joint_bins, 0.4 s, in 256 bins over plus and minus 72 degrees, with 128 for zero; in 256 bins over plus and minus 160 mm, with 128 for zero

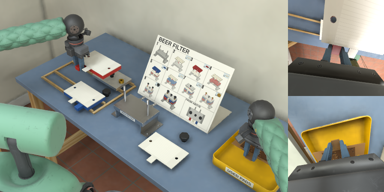R joints 109 92 -97 119 -84 101 -128, 545 -591 99, -2 1 -100, 42 91 0, 25. L joints 110 45 -95 103 106 -96 33, 753 199 199, 0 1 -100, -42 -91 0, 25. Torso joints 465. Camera -460 -528 1145, 73 26 -63, 32 -95 -1

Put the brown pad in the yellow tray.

121 130 125 131 119 115 127 31 128 128 128 128 128 128 128 31 128
